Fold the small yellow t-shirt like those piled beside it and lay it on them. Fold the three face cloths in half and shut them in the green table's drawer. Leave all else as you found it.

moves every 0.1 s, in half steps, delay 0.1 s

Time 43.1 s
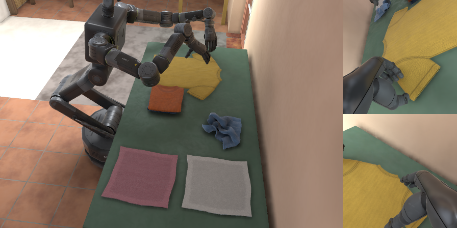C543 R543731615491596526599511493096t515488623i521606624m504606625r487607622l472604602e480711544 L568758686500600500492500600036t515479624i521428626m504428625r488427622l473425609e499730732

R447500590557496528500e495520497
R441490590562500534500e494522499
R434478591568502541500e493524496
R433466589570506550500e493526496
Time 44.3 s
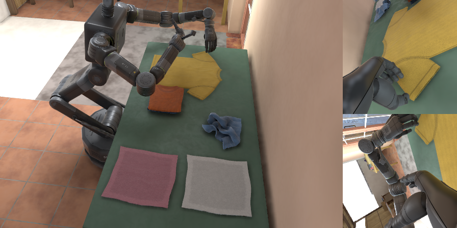C543 R517700659482449584531578554096t515488623i521606624m504606625r487607622l472604602e475726541 L568759686500600500492500600036t515479624i521428626m504428625r488427622l473425609e499730732

R550474481560518616500e489530501
R558490483557518619500e494524507
R557508493553514620500e504518516
R551518510549510619500
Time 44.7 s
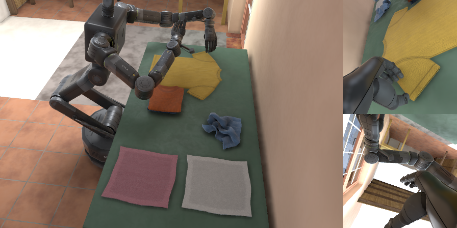C543 R531695655546430555483554582096t515488623i521606624m504606625r487607622l472604602e474731543 L568758686500600500492500600036t515479624i521428626m504428625r488427622l473425609e499730732

R538530530543506618500
R522538545539504617500
R503550554532502613500e532490547
R483560560524502613500e531488549
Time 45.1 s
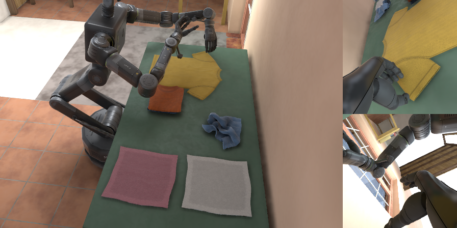C543 R539703659587468538462509592096t515488623i521606624m504606625r487607622l472604602e478730548 L568758686500600500492500600036t515479624i521428626m504428625r488427622l473425609e499730732

R465570559516502609500e530484546
R447574555508502603500e528482544
R433578547500504599500e524480543
R420574540496504592500e522480543
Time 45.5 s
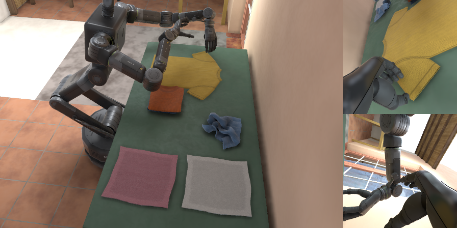C543 R532722673584540536476468592096t515488623i521606624m504606625r487607622l472604602e485727560 L568759686500600500492500600036t515479624i521428626m504428625r488427622l473425609e499730732

R412568532490506584500e521480540
R406564524485506579500e519482540
R406552514481506569500e516482537
R408546504479506561500e513484532
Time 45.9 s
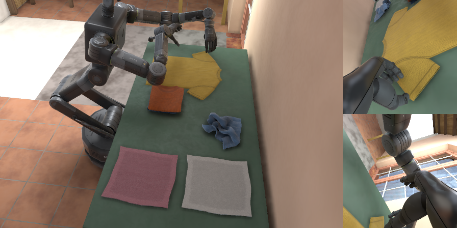C543 R513737679549583528500468595096t515488623i521606624m504606625r487607622l472604602e489724568 L568758686500600500492500600036t515479624i521428626m504428625r488427622l473425609e499730732

R416538498477506552500e511486530
R423530494478506546500e510486527
R430524491478504538500
R443518490480504530500
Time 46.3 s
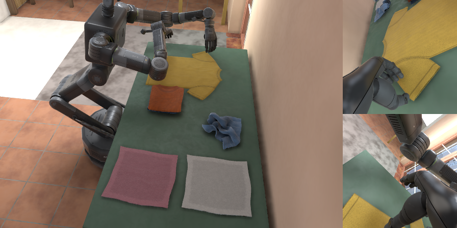C543 R497745678520597514512483598096t515488623i521606624m504606625r487607622l472604602e491722572 L568758686500600500492500600036t515479624i521428626m504428625r488427622l473425609e499730732

R451512490484502525500
R464506489487502518500
R475504492491502510500
R487500495495502505500
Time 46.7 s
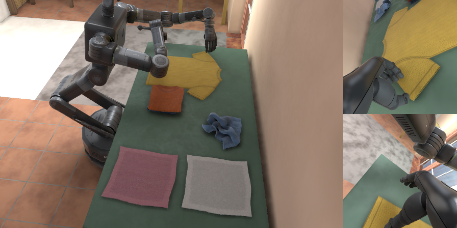C543 R486749676502600501516499599096t515488623i521606624m504606625r487607622l472604602e492720576 L568758686500600500492500600036t515479624i521428626m504428625r488427622l473425609e499730732

hold
hold
R498498500
hold
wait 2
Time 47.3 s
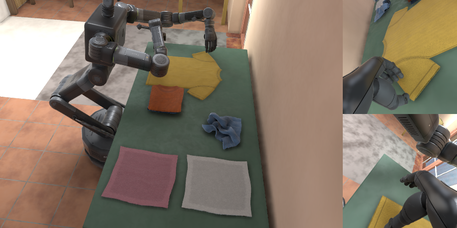C543 R485749676500600500516500599096t515488623i521606624m504606625r487607622l472604602e492720576 L568758686500600500492500600036t515479624i521428626m504428625r488427622l473425609e499730732

R497498497
R497496497
R497496497
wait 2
R497504497t500501501i500499501m500498500r500498500l500499501 L496500499
R497510497t500507501i500493501m500493500r500493500l500495503
